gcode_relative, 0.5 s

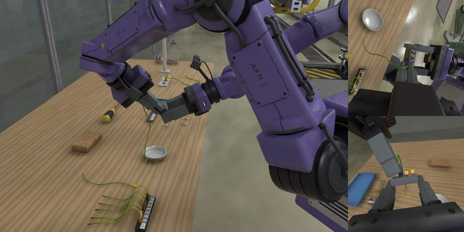R 493 269 218, 39 83 -41, 91 -42 2, 49. L 487 301 246, 0 -68 -74, -33 -70 64, 4. Camera -135 623 563, 77 -47 -44, -52 -86 0

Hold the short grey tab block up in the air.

T1 G91 G1 X0.0 Y0.0 Z0.0 A0.0 B0.0 C0.0 S39.3
T2 G91 G1 X1.2 Y2.2 Z4.2 A0.0 B0.1 C-0.1 S0.0
